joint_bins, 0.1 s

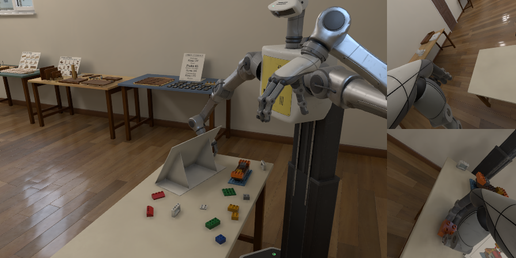R joints 0 63 -66 28 -45 75 -10, 122 -682 23, 0 0 -100, -55 83 0, 26, tips 15 29 133, 25 71 135, 6 71 135, -11 43 65. L joints -3 83 48 139 93 -99 44, 402 449 667, 0 0 -100, -100 0 0, 104, tips 9 10 133, 25 -112 135, 6 -113 135, -11 -113 131. Torso joints 905. Base. Camera 885 1118 917, -32 -88 -34, -94 34 -2

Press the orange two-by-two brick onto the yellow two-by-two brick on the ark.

125 135 130 140 128 125 132 27 128 127 129 128 128 128 128 128 128 128 128 127 128 128 128 128 128 128 128 255 128 128 128 128 128 128 128 128 128 128 128 128 128 128 128 128
